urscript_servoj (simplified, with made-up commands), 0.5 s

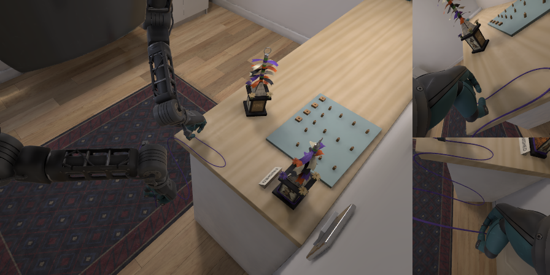R joints -4 12 -51 98 4 -86 -4, 227 -42 841, -33 -50 -80, 45 66 -60, 0, tips 18 38 106, 19 50 107, 7 45 63, -11 43 55. L joints -40 14 -28 110 -37 -93 132, 123 240 826, -1 0 -100, 8 -100 0, 6, tips 18 -32 106, 18 -62 108, 6 -44 74, -10 -40 66. Torso joints 566. Base. Camera 601 -175 1612, -44 44 -79, 69 72 1
right: servoj([-0.0674, 0.2111, -0.8888, 1.7032, 0.0721, -1.4971, -0.0736])
right: rq_move(255)
right: set_thumb([0.018, 0.038, 0.106])
right: set_index([0.019, 0.050, 0.107])
right: set_middle([0.007, 0.045, 0.063])
right: set_ring([-0.011, 0.043, 0.055])
left: servoj([-0.6989, 0.2371, -0.4860, 1.9139, -0.6443, -1.6286, 2.3020])
left: rq_move(239)
left: set_thumb([0.018, -0.032, 0.106])
left: set_index([0.018, -0.062, 0.108])
left: set_middle([0.006, -0.044, 0.074])
left: set_ring([-0.010, -0.040, 0.066])
set_torso([0.566])
set_base([0.000, 0.000, 0.0000])

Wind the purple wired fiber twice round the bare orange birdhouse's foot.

right: servoj([-0.0673, 0.2109, -0.8887, 1.7018, 0.0723, -1.4960, -0.0738])
right: set_thumb([0.019, 0.046, 0.101])
right: set_index([0.021, 0.041, 0.102])
left: servoj([-0.6900, 0.2346, -0.4790, 1.8893, -0.6348, -1.6148, 2.3101])
left: rq_move(238)
left: set_thumb([0.018, -0.032, 0.107])
set_base([0.000, 0.000, -0.0001])
